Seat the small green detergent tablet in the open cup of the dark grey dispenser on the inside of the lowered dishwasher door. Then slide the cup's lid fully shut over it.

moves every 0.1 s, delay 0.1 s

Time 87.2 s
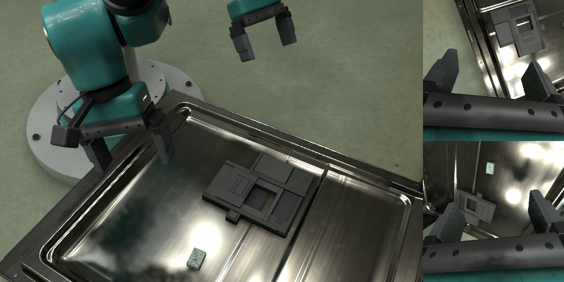C549 R468612336524592468404527506094 L525613409534578447416500446094

hold
R501501500501503499500
R501502499501507498500
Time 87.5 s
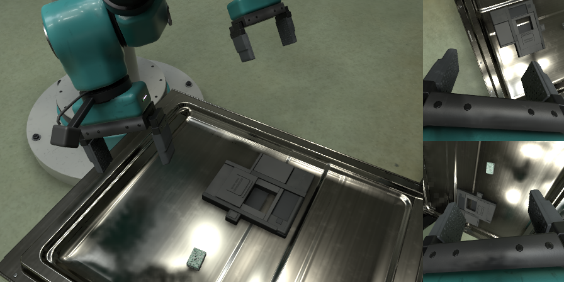C549 R468612336524592469404527507094 L525613409534578447416500446094

R502504498502515496500
R504507497504524493500
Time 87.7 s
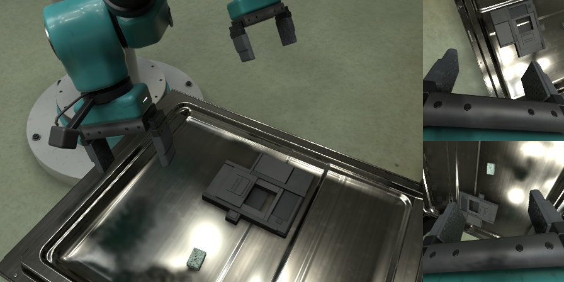C549 R469613336523592468405529514094 L525613409534578447416500446094

R505509496506533491500
R506511496507539489500
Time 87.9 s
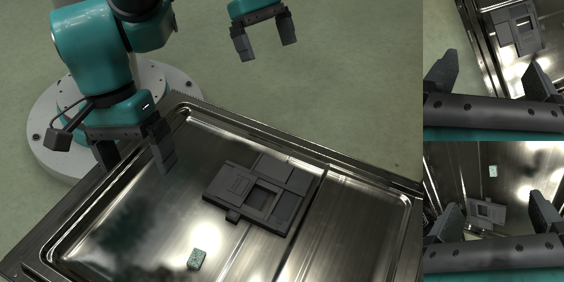C549 R470615335522592466412534534094 L525613409534578447416500446094

R506512496507544487500
R507512495507546486500
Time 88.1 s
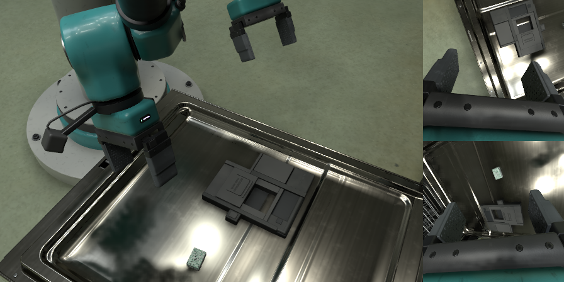C549 R471617335520591465431538561094 L525613409534578447416500446094

R507512495506546485500
R506513496505546485500
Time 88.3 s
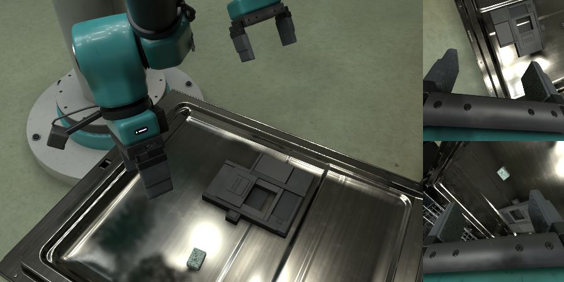C549 R473620333517591463460541582094 L525613409534578447416500446094

R506513496505546484500
R507512495505546484500
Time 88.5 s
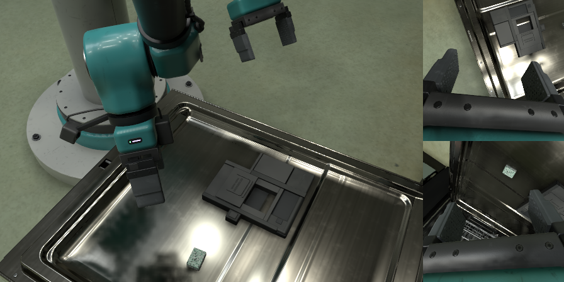C549 R474623332515591461496540591094 L525613409534578447416500446094

R506512496504546484500
R506511495503546483497
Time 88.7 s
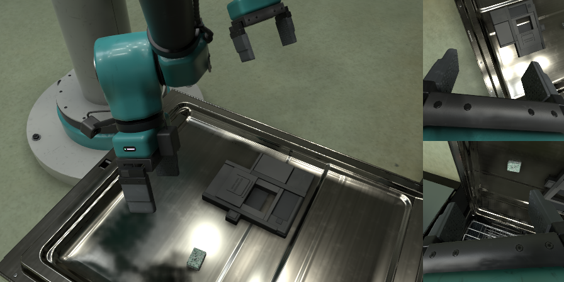C549 R475625331512591459532535588094 L525613409534578447416500446094

R505512496502546482500
R505512496502546482500
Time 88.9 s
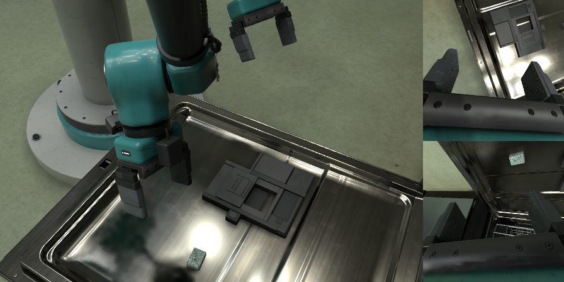C549 R477628330509590457564527572091 L525613409534578447416500446094

R505512496502545482500
R505511496501545482495
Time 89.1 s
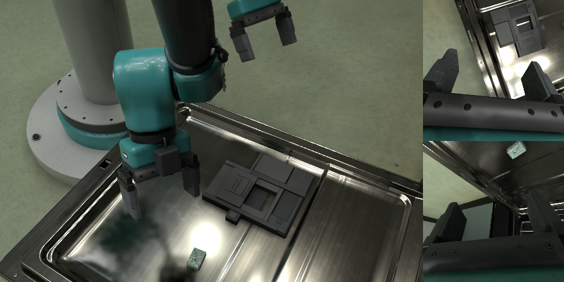C549 R478630330507589456588516545091 L525613409534578447416500446094

R505511496500545481500
R506511496499545480500
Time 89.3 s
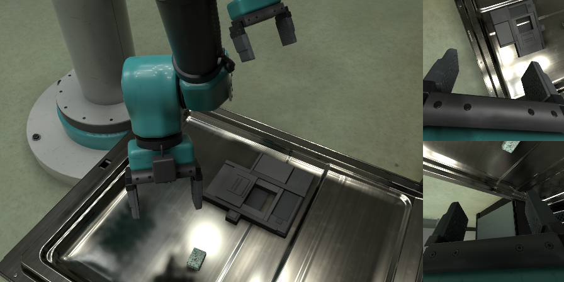C549 R479633329504589454599503513086 L525613409534578447416500446094

R505511496498544481500
R505511496498545480495
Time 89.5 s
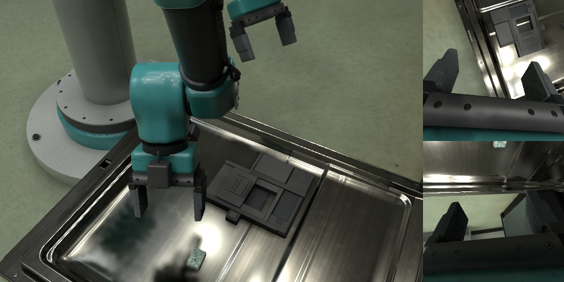C549 R480635328501588453597488479086 L525613409534578447416500446094

R504511497497544479500
R504511497497544479500
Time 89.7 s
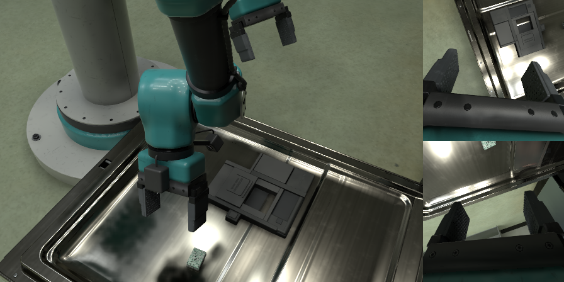C549 R481638327498587451582473449081 L525613409534578447416500446094

R504511497496544479500
R504511497495544479495
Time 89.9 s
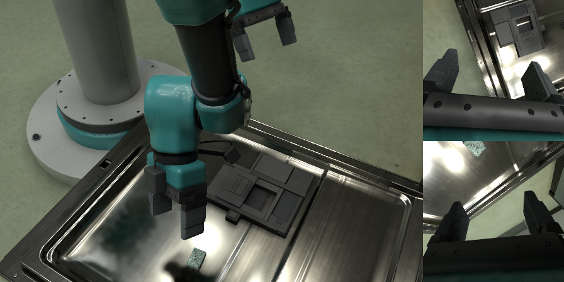C549 R482640326496586450556460427081 L525613409534578447416500446094

R504510497495543479500
R504510497494543478500
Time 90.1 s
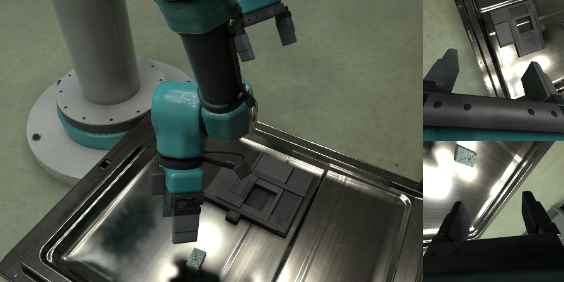C549 R483643326493585448522451416076 L525613409534578447416500446094

R504510497493543478500
R504510497493543477495
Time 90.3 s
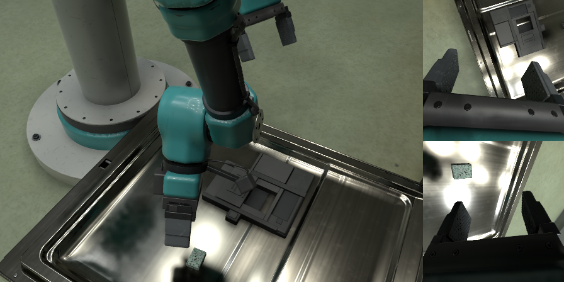C549 R484645325490584447486446417076 L525613409534578447416500446094

R503510497492542477500
R503510497491542477495
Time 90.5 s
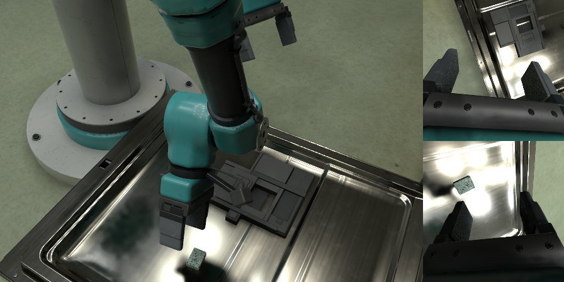C549 R484647325487583446451448430071 L525613409534578447416500446094

R503510498491542477500
R503510498490542477500
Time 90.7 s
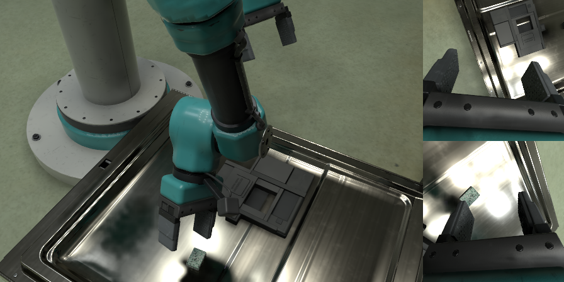C549 R485649324484582445424455454066 L525613409534578447416500446094

R503511498489540477500
R503511498489539477500
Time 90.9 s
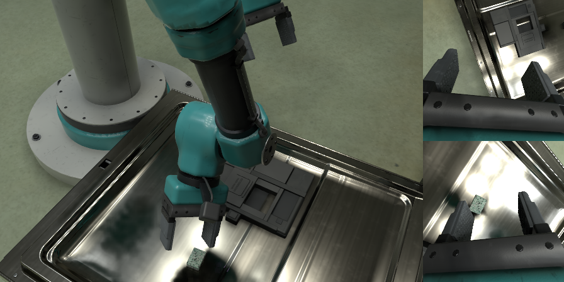C549 R486652324481581444407467484066 L525613409534578447416500446094

R503511497491534480500
R503510497492527484500
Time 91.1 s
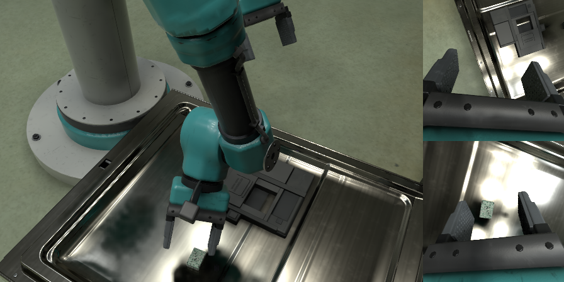C549 R486654323479580443402483513066 L525613409534578447416500446094

R502509499494519489500
R502507499496511493500
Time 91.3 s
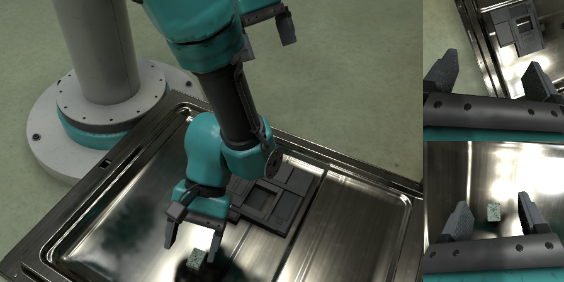C549 R487656323477579443405495531066 L525613409534578447416500446094

R502505499
R501502500500501499500
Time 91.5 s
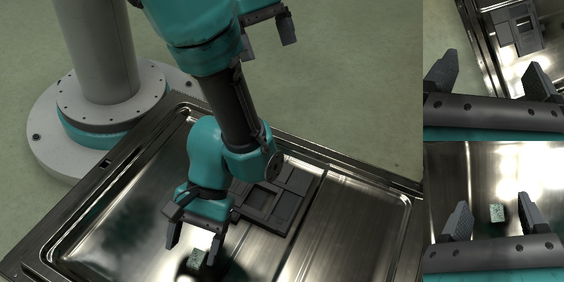C549 R487658322476579443407500538066 L525613409534578447416500446094

hold
hold
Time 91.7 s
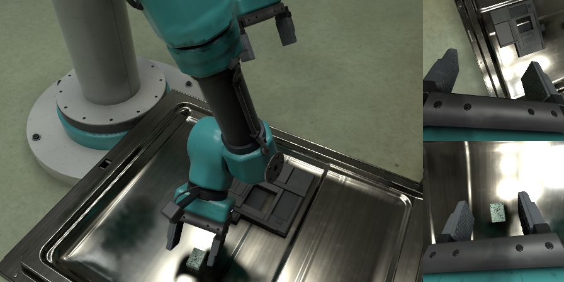C549 R488658322477579443408500538066 L525613409534578447416500446094

R500501500500500500486
R500504500499500500500
R500508501499500501476
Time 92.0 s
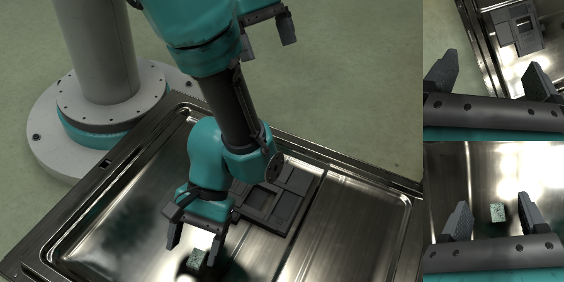C549 R488658322477579443408500538066 L525613409534578447416500446094

R500514501498500501500
R500517501498501501500
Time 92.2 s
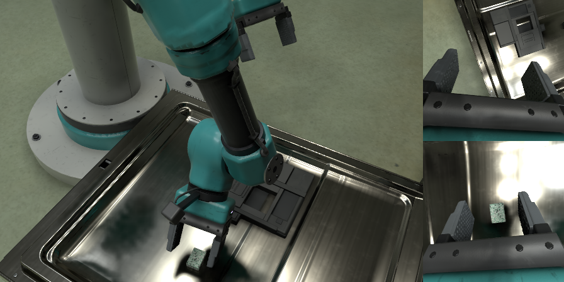C549 R488660322476578442408500538066 L525613409534578447416500446094

R499516501
R500513500499500500500
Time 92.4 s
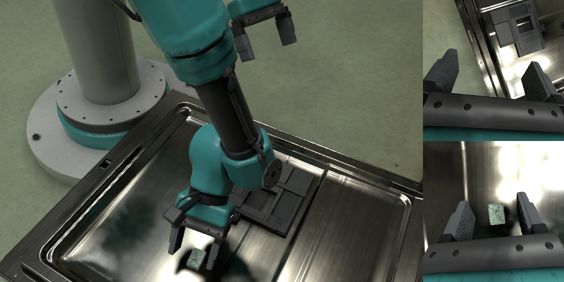C549 R488663323475577441408500539058 L525613409534578447416500446094

R500509500
R500506500
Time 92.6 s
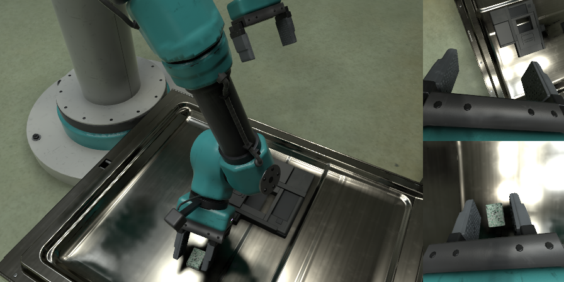C549 R487666323475577441408500539042 L525613409534578447416500446094

hold
hold
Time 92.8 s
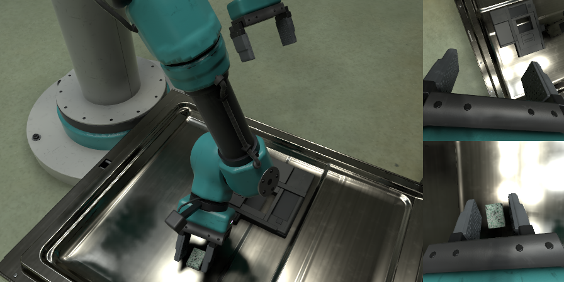C549 R487668323475577441408500539042 L525613409534578447416500446094

R500500500500500500480
hold
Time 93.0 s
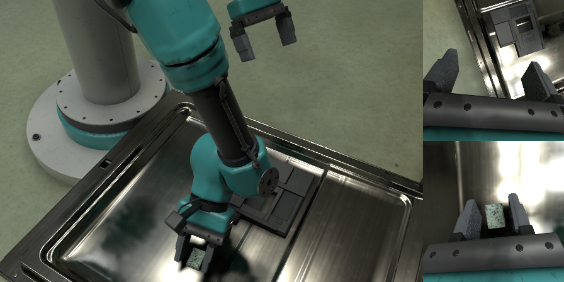C549 R487668323475577441408500539042 L525613409534578447416500446094

hold
hold
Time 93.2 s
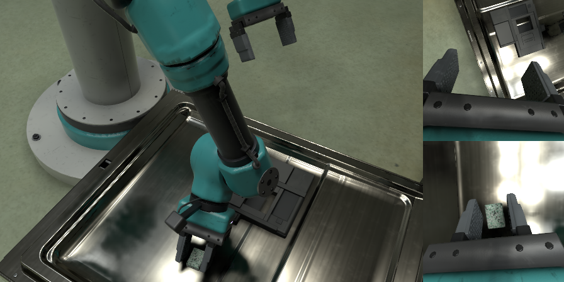C549 R487668323475577441408500539033 L525613409534578447416500446094

hold
hold
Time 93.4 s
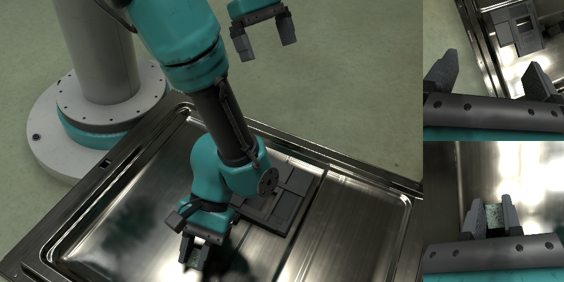C549 R487668323475577441408500539025 L525613409534578447416500446094

R500500500500500500496
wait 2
R500495500
R501490501500499500500
R503485501500496500500
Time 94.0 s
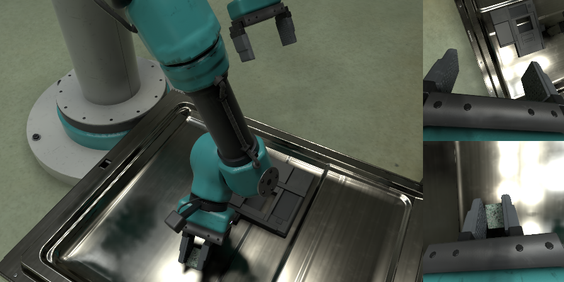C549 R487667323475577441408500539025 L525613409534578447416500446094

R504483503500492500500
R507483504500488500500
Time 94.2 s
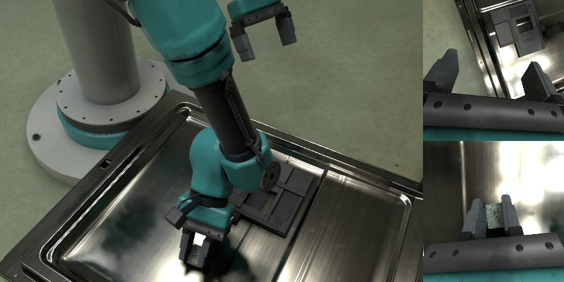C549 R488664323477577440407500536025 L525613409534578447416500446094

R509486507501485501500
R511489509501483501500
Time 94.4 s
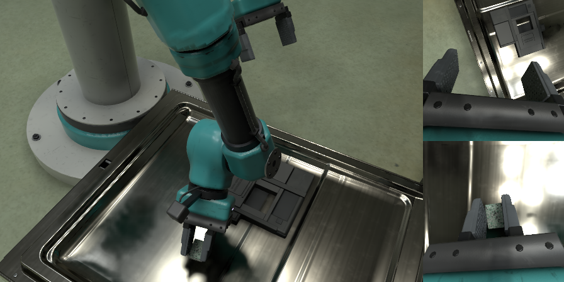C549 R489660324482577438404500528025 L525613409534578447416500446094

R513491511500482500500
R515493513500482500500
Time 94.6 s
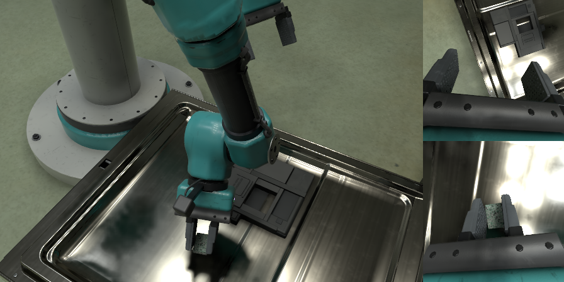C549 R492658326490577437401499515025 L525613409534578447416500446094

R516494513500482500500
R517494515500482500500
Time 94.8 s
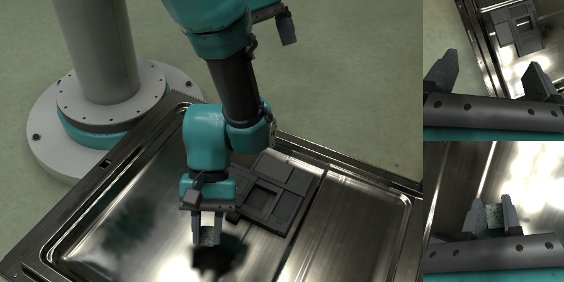C549 R495656329498577436400499502025 L525613409534578447416500446094

R518496516500482500500
R519498517501482500500
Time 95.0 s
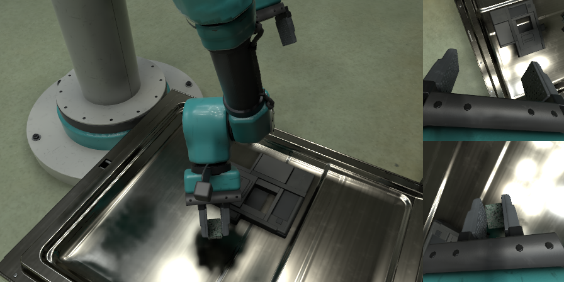C549 R498655332507577437401499488025 L525613409534578447416500446094

R519499518501481500500
R519499518500481500500
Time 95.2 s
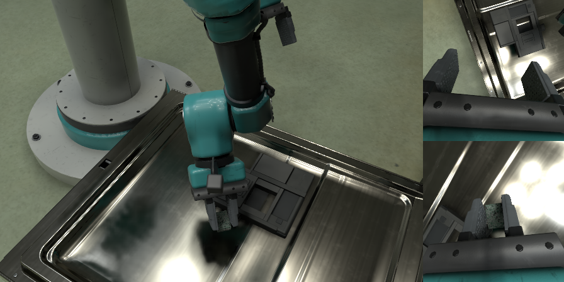C549 R503654335515578439403499474025 L525613409534578447416500446094

R520500518500482500500
R519502518501482500500
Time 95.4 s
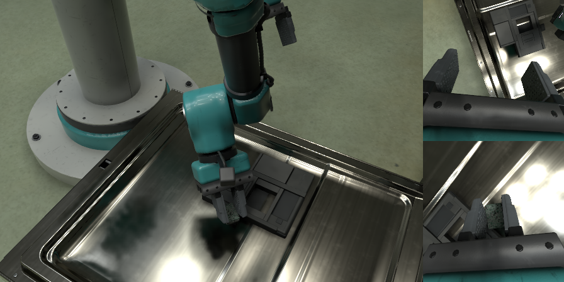C549 R507654339524578442408499461025 L525613409534578447416500446094

R518503518501482500500
R517503517500482500500
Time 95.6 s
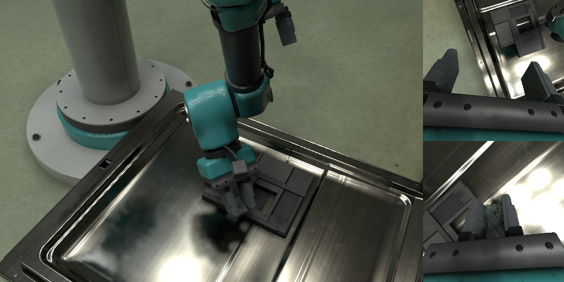C549 R511654343531578446414499449025 L525613409534578447416500446094

R517504516500482500500
R516506516501482500500
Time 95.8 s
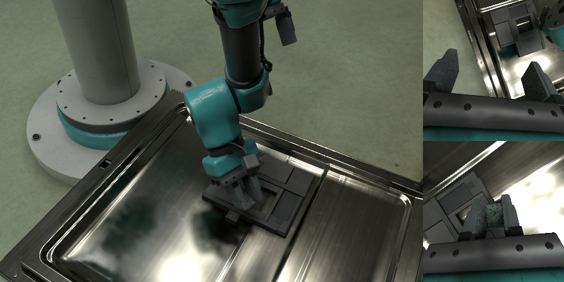C549 R515655347538578451422499438025 L525613409534578447416500446094

R514507515501482500500
R512508513501483500500
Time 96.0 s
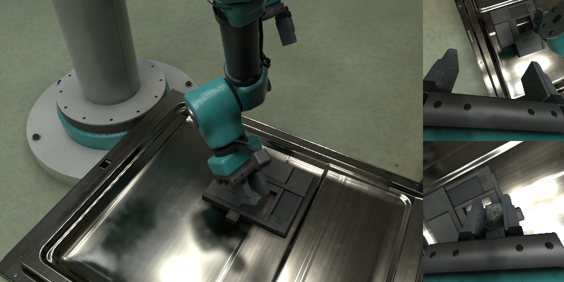C549 R518656351544578457431499427025 L525613409534578447416500446094

R511508511500485500500
R508507508500489500500
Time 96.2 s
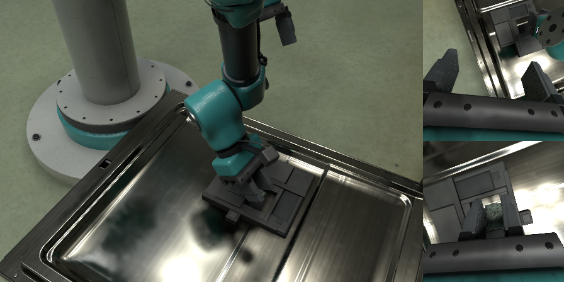C549 R521658354550579464441499419025 L525613409534578447416500446094

R505506506500493499500
R502503503
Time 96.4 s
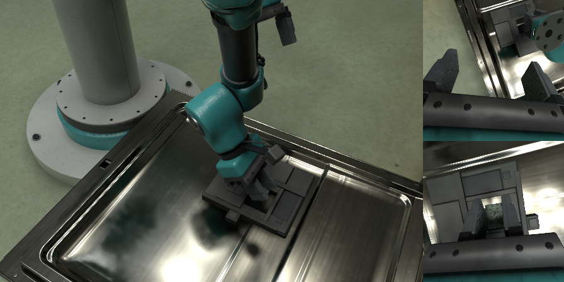C549 R523660355553579468449499414025 L525613409534578447416500446094

R500501501500499500500
hold
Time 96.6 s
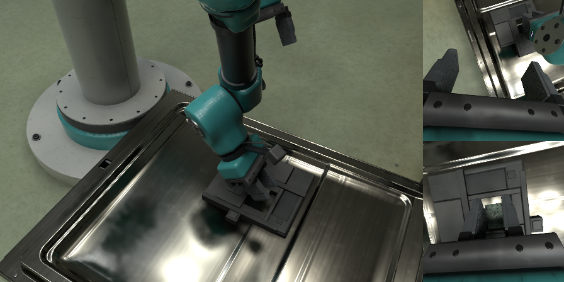C549 R523661356554578469451500413025 L525613409534578447416500446094

R500500500
hold
R501501500
R501503499
